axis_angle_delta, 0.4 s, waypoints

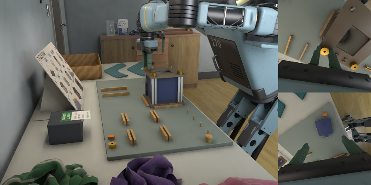R 355 -312 197, 1 0 -100, -96 29 -1, 98. L 445 -52 172, 0 0 -100, -31 95 0, 24. Base. Camera 705 1114 449, -17 -93 -32, -98 19 -2

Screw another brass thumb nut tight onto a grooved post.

right position: 0.0 0.0 0.0
left position: 0.0 0.0 -0.1; rotation: 0.00 0.00 -1.00 55.4; gripper: 1.5
base: 0.0 0.0 0.0
